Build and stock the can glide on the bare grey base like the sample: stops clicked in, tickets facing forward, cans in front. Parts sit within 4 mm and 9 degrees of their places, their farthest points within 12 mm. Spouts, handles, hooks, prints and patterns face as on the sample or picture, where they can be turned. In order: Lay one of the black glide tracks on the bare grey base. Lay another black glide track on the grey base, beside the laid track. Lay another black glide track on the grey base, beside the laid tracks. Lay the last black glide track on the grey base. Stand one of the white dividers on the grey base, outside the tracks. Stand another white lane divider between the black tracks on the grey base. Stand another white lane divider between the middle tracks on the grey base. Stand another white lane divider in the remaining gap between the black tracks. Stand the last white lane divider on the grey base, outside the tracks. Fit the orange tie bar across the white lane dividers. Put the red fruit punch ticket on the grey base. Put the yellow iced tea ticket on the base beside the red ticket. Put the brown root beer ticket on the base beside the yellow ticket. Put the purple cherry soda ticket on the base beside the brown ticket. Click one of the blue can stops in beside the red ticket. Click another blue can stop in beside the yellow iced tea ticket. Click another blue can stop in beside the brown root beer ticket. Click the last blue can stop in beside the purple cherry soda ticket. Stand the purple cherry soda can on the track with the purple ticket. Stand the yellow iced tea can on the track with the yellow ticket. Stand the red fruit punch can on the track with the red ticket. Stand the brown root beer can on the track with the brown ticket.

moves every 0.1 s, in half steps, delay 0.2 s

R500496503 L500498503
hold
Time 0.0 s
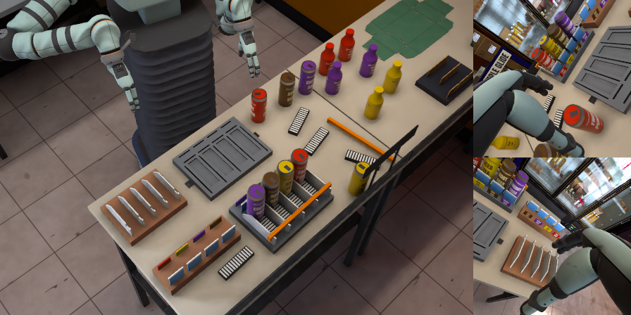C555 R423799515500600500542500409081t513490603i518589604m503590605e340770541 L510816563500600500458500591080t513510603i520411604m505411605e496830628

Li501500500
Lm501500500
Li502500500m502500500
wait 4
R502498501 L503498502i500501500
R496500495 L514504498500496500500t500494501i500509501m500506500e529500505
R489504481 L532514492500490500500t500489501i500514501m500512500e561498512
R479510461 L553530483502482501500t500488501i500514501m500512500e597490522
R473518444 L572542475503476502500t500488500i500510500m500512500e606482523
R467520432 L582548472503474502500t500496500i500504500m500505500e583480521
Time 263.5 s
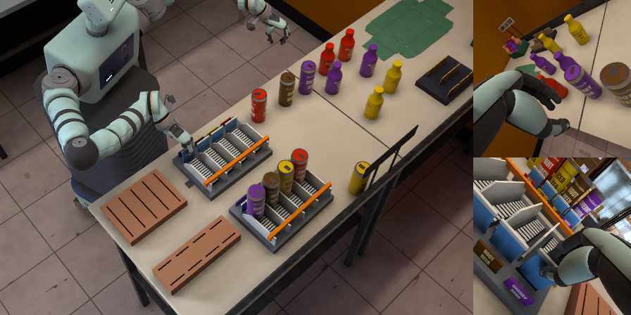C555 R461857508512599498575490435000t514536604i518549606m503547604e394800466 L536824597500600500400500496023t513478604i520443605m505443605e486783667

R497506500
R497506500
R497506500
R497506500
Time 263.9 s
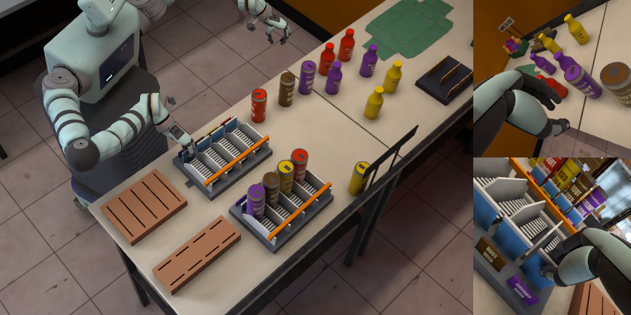C555 R461859508511599499576491435000t514536604i518549606m503547604e394801465 L537824597500600500400500496023t513478604i520443605m505443605e486783667

R497506500
R497504500
hold
hold
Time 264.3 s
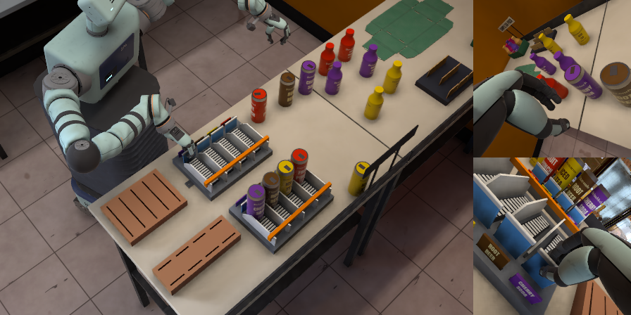C555 R461861508512599499576490435000t514536603i518549606m503547603e394803465 L537824597500600500400500496023t513478604i520443605m505443605e486783667

Rt497493501i500504500m500504500
Rt499495500
Rm501504500
Rt499494500i500504500m501504499
Rt498492501m500505501
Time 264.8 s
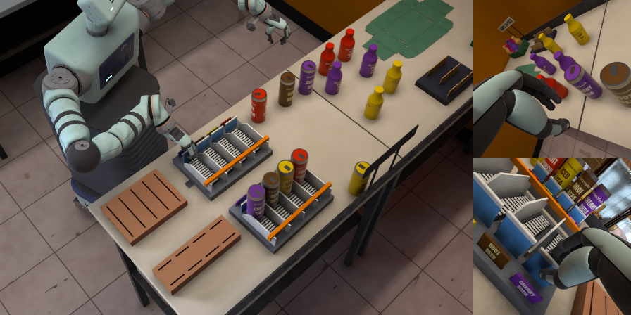C555 R461861508511599499576491435006t513532604i518552606m503550603e394803465 L537824597500600500400500496023t513478604i520443605m505443605e487783667

Ri500501500
Rm499502502
hold
Rt499500500
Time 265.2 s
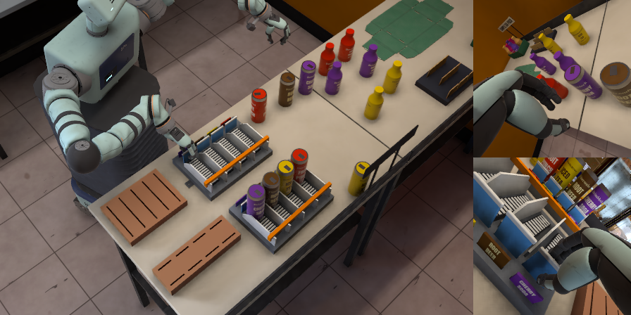C555 R461861508511599499576491435017t511525604i518554606m504555604e394803465 L536824597500600500400500496023t513478604i520443605m505443605e486783667

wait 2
R497482500 L507498498500508500500t500506500i500494500m500494500
R497462500 L518500493500516500500t500512500i500489500m500489500
R498436499499494502500 L529504489500522500500t500516500i500484500m500484500
R499412494500486503500 L537506485498528499500t500518500i500483500m500482500
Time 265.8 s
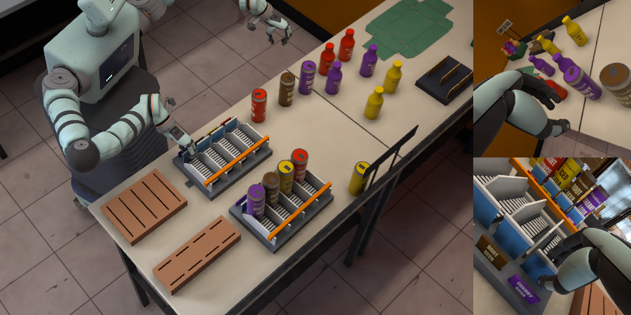C555 R461859508512599499576490435017t510525604i518554606m503555605e394802465 L538824596500600500400500500028t513481604i520440605m505440606e487783667

R497402480500482503500 L539506485498530499500i500487500
R496400466499480504500 L539506485500530500500t500508500
R494404455501478506500 L539506485500530500500
R494408445501476506500 L539506485498530499500
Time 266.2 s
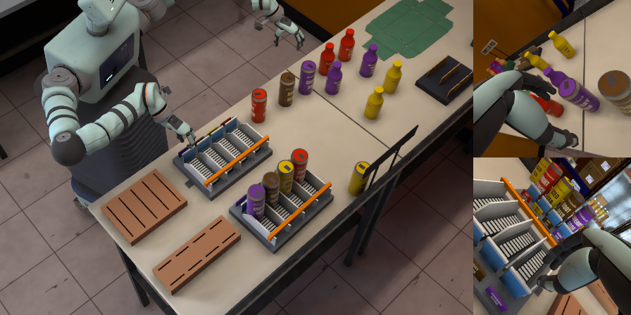C555 R461840505509600500582492444017t510525604i518554606m503555605e387793465 L547826593500600500402500521065t512499605i520421606m505421606e489786666

R495414438499476504500 L538506486500530497500
R494420432499478504500 L538508486500530497500
R492424428498478506500 L537512485498530499500
R493428424498478506500 L535516487500530500500
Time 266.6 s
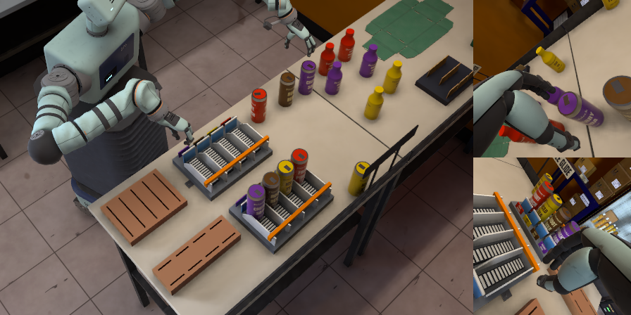C555 R460821493505600501591496459017t510525604i518554606m503555605e373788463 L556828590500600500410500543069t512502605i520420606m505420606e492790662

R493434424498478503500 L530522490500530500500
R493442427498478503500 L525528491498528499500
R493456444498484503500 L514526495500520497500
R494472465498490503500 L503520500501512498500
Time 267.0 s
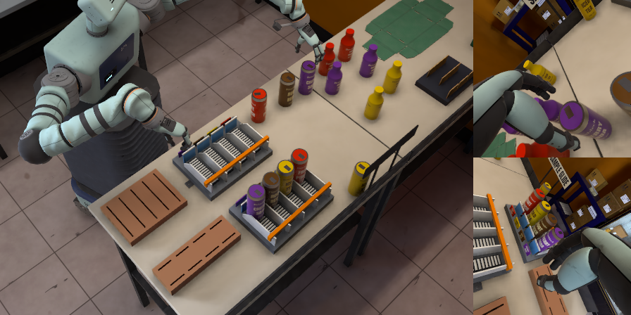C555 R459806476502600501597499475017t510525604i518554606m503555605e368787463 L564833587499600500422499563069t512502605i520420606m505420606e495795656

R497486485 L499510502500506500500
hold
hold
hold
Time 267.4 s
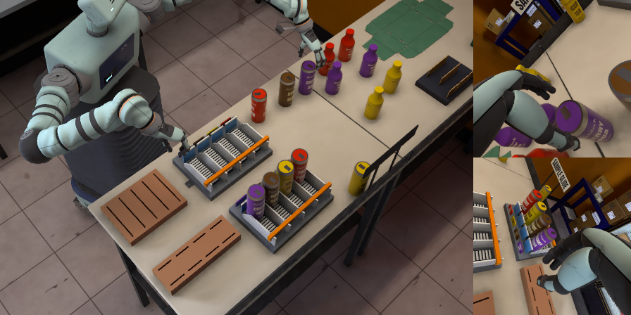C555 R458801469500600501598500482017t510525604i518554606m503555605e368787463 L565837587500600500428500569069t512502605i520420606m505420606e497798655

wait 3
R498498503
hold
R499496502
hold
L497500500
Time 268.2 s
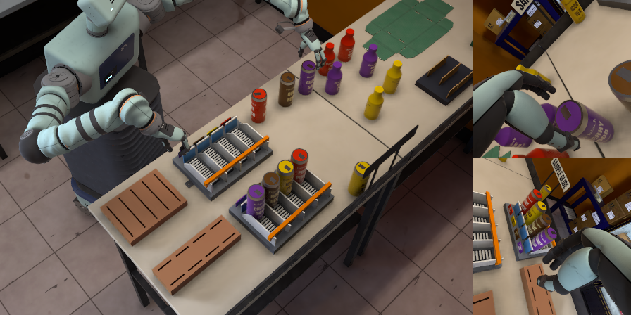C555 R458801469500600500598500482017t510525604i518554606m503555605e368787463 L565837587500600500427500569069t512502605i520420606m505420606e497798655

L496510499500492500500
L496522499500486500500
L494530501500490500500
L496532502
L499530502
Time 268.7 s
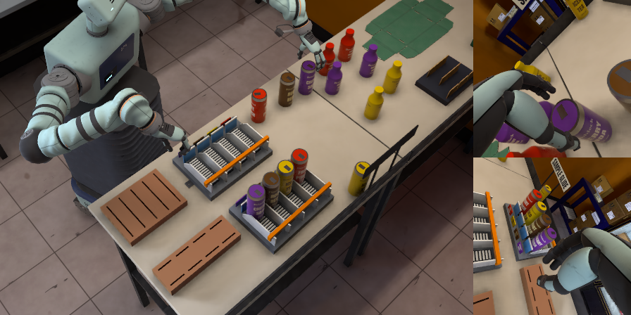C555 R458801469500600500598500482017t510525604i518554606m503555605e368787463 L565839586499600500425500566069t512502605i520420606m505420606e497799655

L497526500e502504494
L497512500e503502492
hold
hold
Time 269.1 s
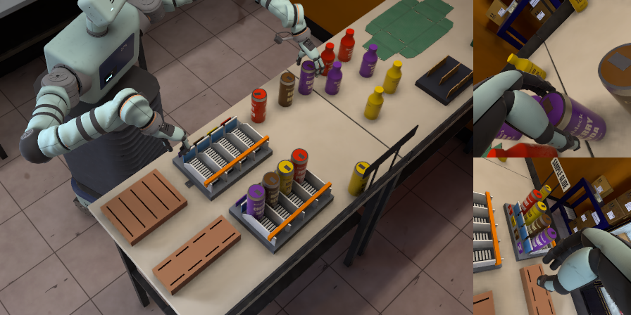C555 R458801469500600500598500482017t510525604i518554606m503555605e368787463 L565847586499600500423499564069t512502605i520420606m505420606e497801656

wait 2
Lt500498500i500502500m500502500
Lt500496500i500504500m500504500
Lt500496500i500504500m500504500
Lt500496500i500504500m500505500
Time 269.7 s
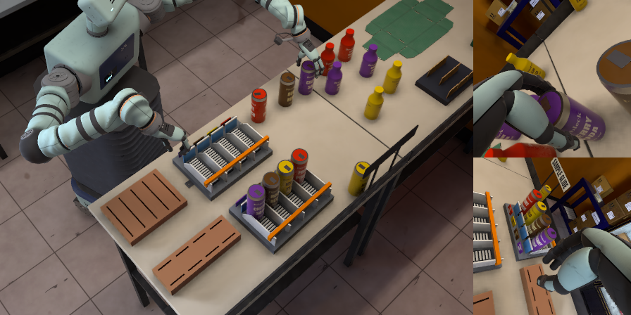C555 R458801469500600500598500482017t510525604i518554606m503555605e368787463 L565848586499600500423500564068t512501605i520420606m505420606e497801656

Lt500496500i500504500m500505500
Lt500496500i500504500m500505500
Lt500496500i500504500m500505500
Lt500496500i500504500m500505500
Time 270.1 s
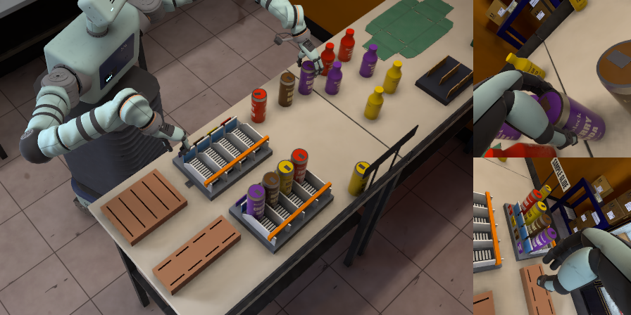C555 R458801469500600500598500482017t510525604i518554606m503555605e368787463 L565848586499600500423500564056t513496605i520426605m505427606e497801656

Lt500496500i500505500m500505500
Lt500496500i500505500m500505500
Lt500501500i500505500m500500499
Li500505500
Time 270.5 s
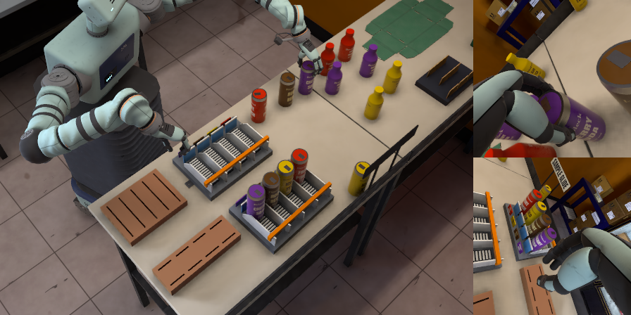C555 R458801469500600500598500482017t510525604i518554606m503555605e368787463 L565848586499600500423500564048t513492605i520430605m505432606e497801656

Lt500495500i499501500m500503499
Lt501486499i499504499m500507499
Lt501479497i499507499m500510498
Lt501480497i499508499
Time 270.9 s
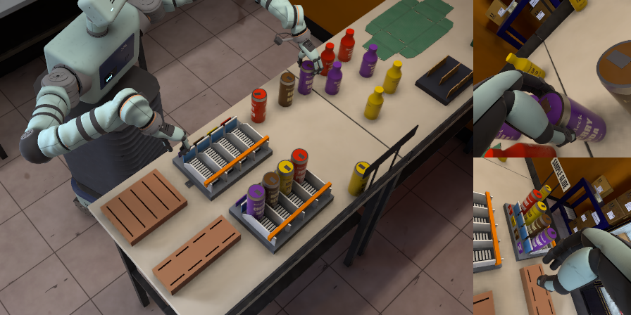C555 R458801469500600500598500482017t510525604i518554606m503555605e368787463 L565848586499600500423500564047t513493605i520434606m505432605e497801656

Lt501479497i499510499m500511498
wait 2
L497480500
L497460500
L497428500
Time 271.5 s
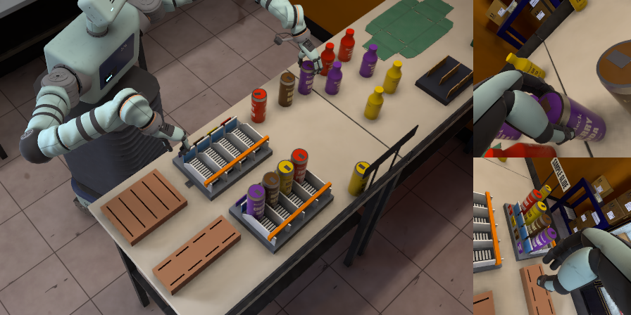C555 R458801469500600500598500482017t510525604i518554606m503555605e368787463 L565848586499600500423500564043t513490605i520434605m505434605e497801656

L496400502
L494386501
L496386499
L496390499
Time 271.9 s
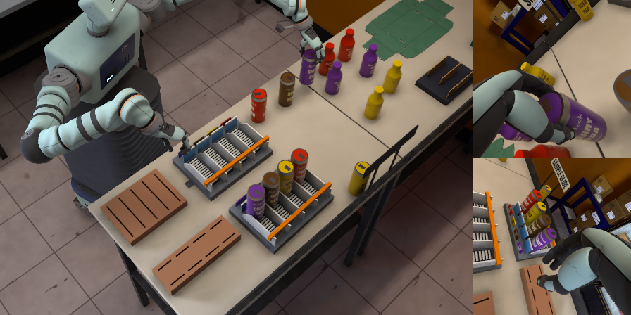C555 R459801469500600500598500482017t510525604i518554606m503555605e368787463 L565831587499600500423500564043t513490605i520434606m505434605e496796655

L494398498e495460464
R497498500 L479420484
L459444468501502498500
L438472450
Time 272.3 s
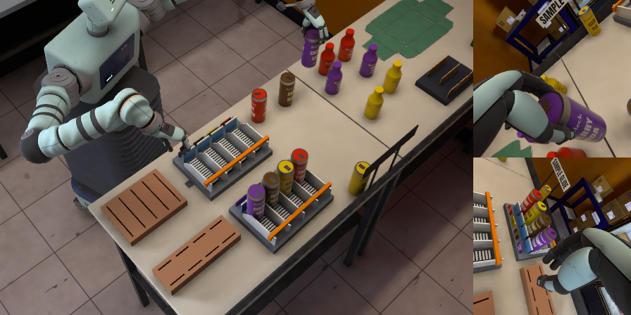C555 R459801469500600500598500482017t510525604i518554606m503555605e368787463 L564809586499600500423500564043t513490605i520434606m505434605e495788650

L423490436500504500500
L417500431
L417504431499504502500
L417506431500504500500e498486476
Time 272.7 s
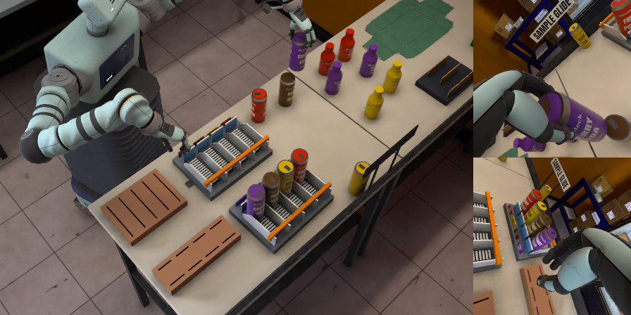C555 R458801469500600500598500482017t510525604i518554606m503555605e368787463 L551805574500600500424500565043t513490605i520434606m505434605e494783648

L417506431500504500500e498484470
L417504431499506502500e500488464
L417504431e499488459
L417502431500504500500e495484454
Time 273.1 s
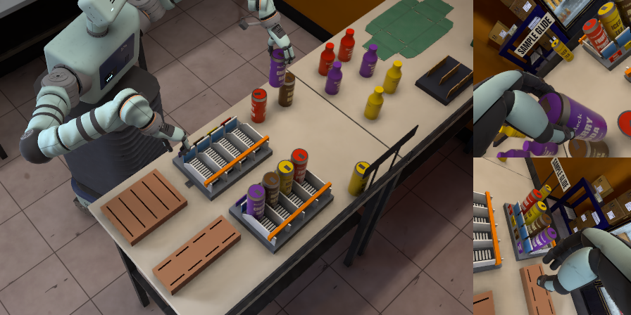C555 R458801469500600500598500482017t510525604i518554606m503555605e368787463 L533808558500600501426500568043t513490605i520434606m505434605e493780644

L417504434500504500500
L417504434499504502500
L418502432497504500500
L418504432498504499500
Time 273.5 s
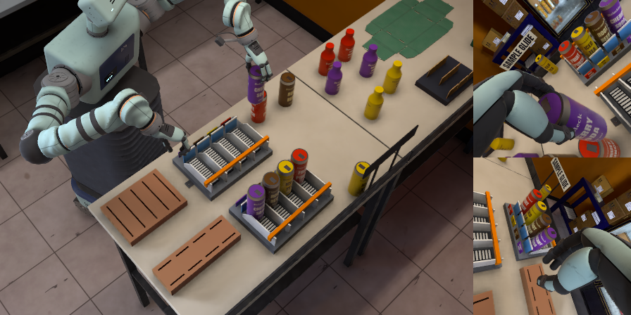C555 R458801469500600500598500482017t510525604i518554606m503555605e368787463 L515810543500600501428500570043t513490605i520434606m505434605e492777635

L417504434500504500500
L417504434499506502500
L418504432
L419504435500504500500
